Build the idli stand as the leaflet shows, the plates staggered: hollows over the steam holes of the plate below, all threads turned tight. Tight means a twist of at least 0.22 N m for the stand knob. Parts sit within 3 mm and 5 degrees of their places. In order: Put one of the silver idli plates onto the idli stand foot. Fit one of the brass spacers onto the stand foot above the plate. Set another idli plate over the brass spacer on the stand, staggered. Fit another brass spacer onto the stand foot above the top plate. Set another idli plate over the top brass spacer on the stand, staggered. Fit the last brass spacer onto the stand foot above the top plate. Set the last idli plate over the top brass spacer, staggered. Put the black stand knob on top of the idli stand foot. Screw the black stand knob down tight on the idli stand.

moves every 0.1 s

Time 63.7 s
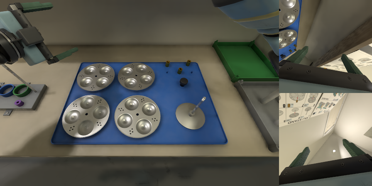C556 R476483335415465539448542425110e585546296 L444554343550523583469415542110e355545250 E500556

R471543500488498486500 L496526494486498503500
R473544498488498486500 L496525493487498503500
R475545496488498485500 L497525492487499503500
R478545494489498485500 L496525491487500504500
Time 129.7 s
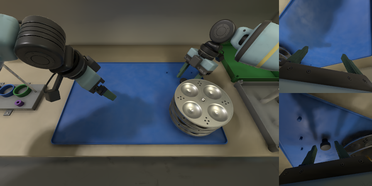C556 R548610333462590479547500412058e612555280 L468590315525594523432500573110e383516281 E500556

hold
R500500500
R500500500500500500462
hold
hold
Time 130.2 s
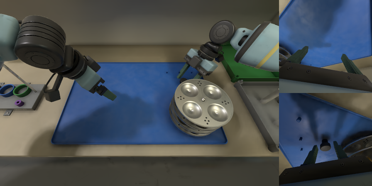C556 R548611333462590479547500412044e612555280 L468590315525594523432500573110e383516281 E500556

hold
hold
hold
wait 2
R500489500
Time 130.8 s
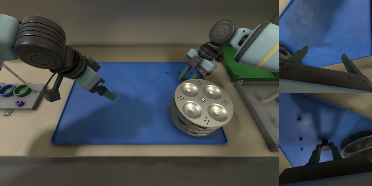C556 R548611333462590479547500412032e612555280 L468590315525594523432500573110e383516281 E500556

R500477499500502500500
R501465496500508500500
R501457491500514499500e515479490
R501453486500517499500e518476486
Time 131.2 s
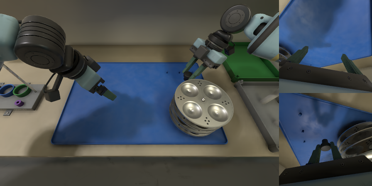C556 R548596331460590485536500407032e616548277 L468590315525594523432500573110e383516281 E500556

R499455480500518500500e520479481
R499460472500518500500
R499468464500518500500
R499476457499518501500
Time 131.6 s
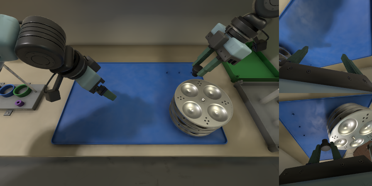C556 R547579319458591497509501400032e625541267 L468590315525594523432500573110e383516282 E500556

R499482454499517501500
R499489454499516501500
R500495458499515501500e518495471
R500503472499510501500
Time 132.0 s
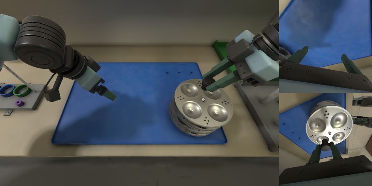C556 R547573300457590508484501401032e633538254 L468590315525594523432500573110e383516281 E500556

R500508486499505501500
R500507497
hold
hold
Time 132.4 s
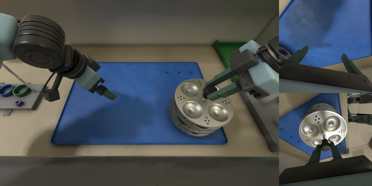C556 R546575296457590509480500402032e635539251 L468590315525594523432500573110e383516281 E500556

R500500500
hold
R501503500
R502505500
R502506500
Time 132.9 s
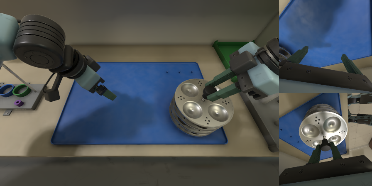C556 R547576296457590509480500402032e635539251 L468590315525594523432500573110e383516281 E500556

R501506500
R500506500
R500505500
R501504500
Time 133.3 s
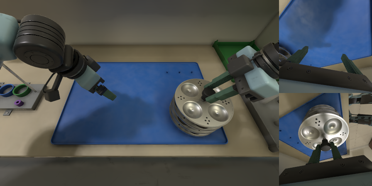C556 R547579296457590509480500402032e635540250 L468590315525594523432500573110e383516281 E500556

hold
hold
R501502500
R501504500500500499518
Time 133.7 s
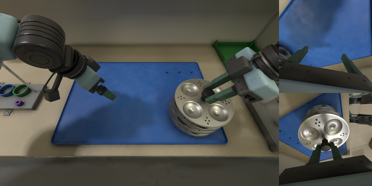C556 R547579296457590509480500402032e636540250 L468590315525594523432500573110e383516281 E500556

hold
hold
hold
R499501500500500499500
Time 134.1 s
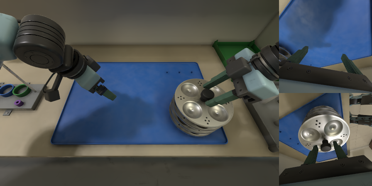C556 R547580296458590509480500402050e635541250 L468590315525594523432500573110e383516281 E500556

R499501500499500493500
R500501499499497486500
R500500500504482486500
R500500500509465490500e491494514
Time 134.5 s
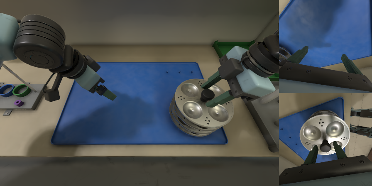C556 R547580296472596506499506400050e632538258 L468590315525594523432500573110e383516281 E500556

R500500500511456493500
R500500500511455493500 L501500500
R500501500510455493500
R500500500510454493500e493498509
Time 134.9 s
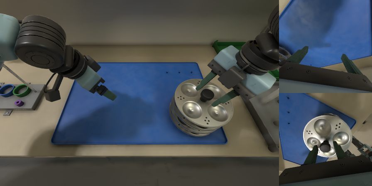C556 R547581296480598504564516425050e629538262 L468590315525594523432500573110e383516281 E500556

R500500500509454494500
R500500500507455494500
R500500500507454494500e493497508
R500500500506454494500
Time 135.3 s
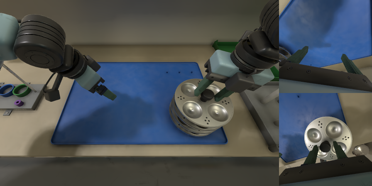C556 R547580296487599503598513486050e626538266 L468590315525594524432500573110e383516281 E500556

R500500500505454494500
R500500500504454494500
R500500500503454494500e494500508
R500500500502453495500
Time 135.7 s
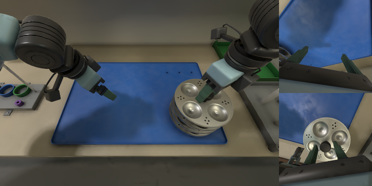C556 R547581296495600501584504554050e623538270 L468590315525594524432500573110e383516282 E500556

R500500500501453495500
R500500500501457495500e494500507
R500500500500473497500
hold
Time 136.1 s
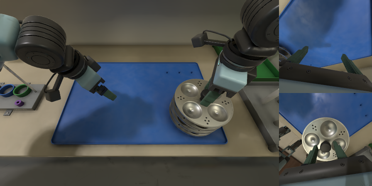C556 R547581296500600500548500588050e620538273 L468590315525594523432500573110e383516282 E500556

R500500500500499500500
R500500500500500500470
hold
hold
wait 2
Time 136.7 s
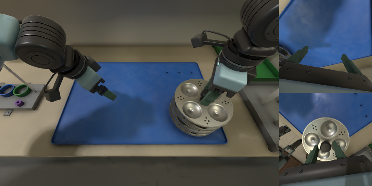C556 R547581296500600500547500588039e620538273 L468590315525594523432500573110e383516282 E500556

hold
hold
hold
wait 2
R500501500500523500500
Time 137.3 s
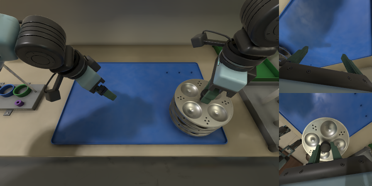C556 R547581296500600500551500586032e620538273 L468590315525594523432500573110e383516282 E500556

R500502500500545500500e502495498
R500503500500553500500
R500503500500554500500
R500504500500554500500
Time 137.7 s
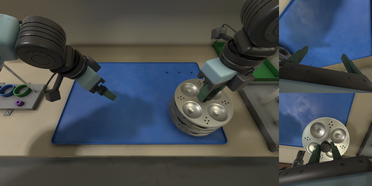C556 R547581296500600500597500523032e620537273 L468590315525594524432500573110e383516282 E500556

R501505500500554500500e500497499
R501505500499554500500e501494498
R501505500499555500500
R501505500499555500500
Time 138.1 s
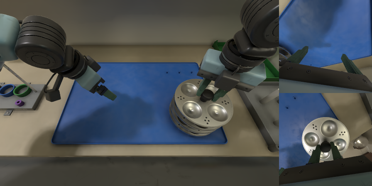C556 R548581296500600500584500445032e621534272 L468590315525594524432500573110e384516282 E500556

R501505500499554500500
R501505500499555500500e502496499
R501505500500555500500e501496498
R501505499500555500500e501496498
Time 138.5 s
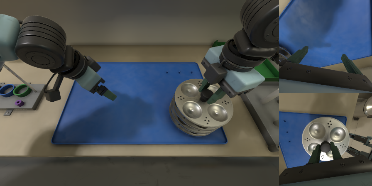C556 R548581296500600500517500401032e621532272 L468590315525594523432500573110e384516282 E500556

R501505499499554500500e500497499
R501505499499554501500e501498498
R501505499500555501500e502497497
R501505499499555500500e500497499
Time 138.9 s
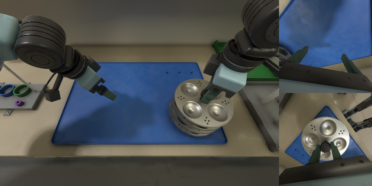C556 R548581296500600501440501420032e621530271 L468590315525594523432500573110e383516282 E500556

R501505499499554500500e500497499
R500505499499554500500e499497500
R500505499499555500500e500498500
R500505499499554501500e499496499
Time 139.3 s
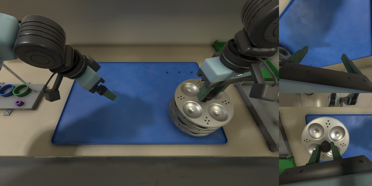C556 R547581296501600501401501489032e620528271 L468590315525594524432500573110e383516282 E500556

R500505499499554501500
R500505499499555501500
R500505499499555501500
R500504499499554502500e501496497
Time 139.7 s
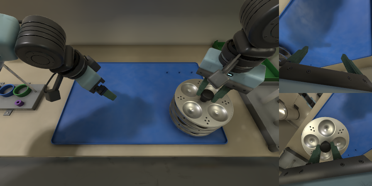C556 R547581296501600500424501565032e620526271 L468590315525594523432500573110e383516282 E500556

R499503499499554502500e501495497
R499502499500555501500
R500502500500551501513
R500501500500531501500
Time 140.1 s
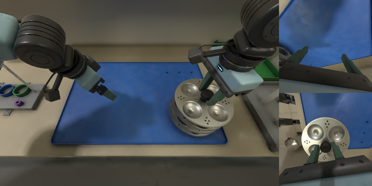C556 R547581296500600500490500599045e620524270 L468590315525594523432500573110e383516281 E500556

R500500500500511500500
hold
R499500500500496500500e499497500
R500500500501477500500e501499499
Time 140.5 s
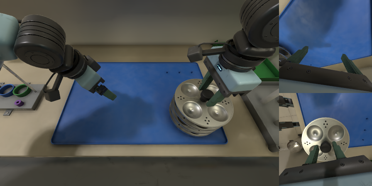C556 R547581296500600500486500599045e620523270 L468590315525594524432500573110e383516281 E500556

R500499500501457500500
R500499500500448500500
R501499500500446500500e502505500
R501500500500446500500
